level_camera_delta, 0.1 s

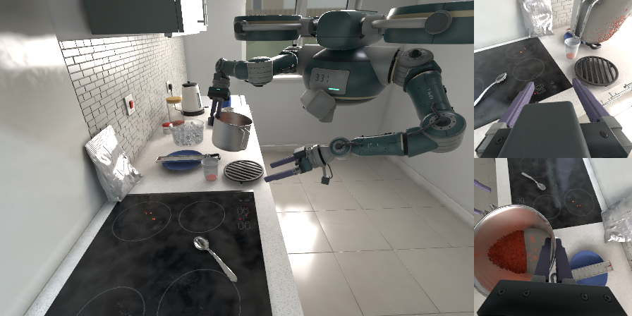R -96 319 874, -18 81 -56, -97 -5 24, 8. L 107 422 673, -82 50 29, 33 0 95, 80. Camera 565, -1 48 88, 100 2 0

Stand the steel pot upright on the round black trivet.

R525537519500506488492 L499500500500500500500
